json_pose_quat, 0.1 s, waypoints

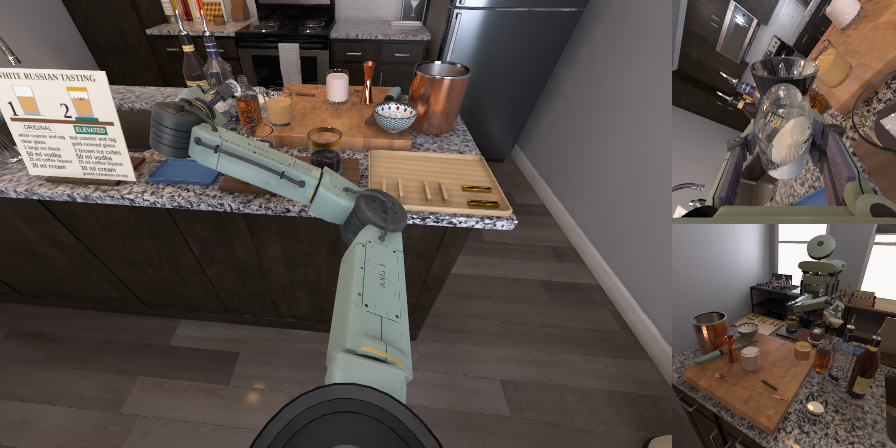R 866 350 180, 96 19 -19, -5 -56 -83, 54. Base. Head 5 45. Camera 237 7 428, 71 6 -71, 9 -100 0
{"arm": {"position": [0.866, 0.350, 0.180], "rotation": [0.360, -0.708, 0.304, -0.525], "gripper": 0.054}, "base": [0.000, 0.000, 0.000], "head": [0.088, 0.784]}

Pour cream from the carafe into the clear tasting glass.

{"arm": {"position": [0.867, 0.350, 0.180], "rotation": [0.362, -0.707, 0.307, -0.524], "gripper": 0.044}, "head": [0.099, 0.774]}
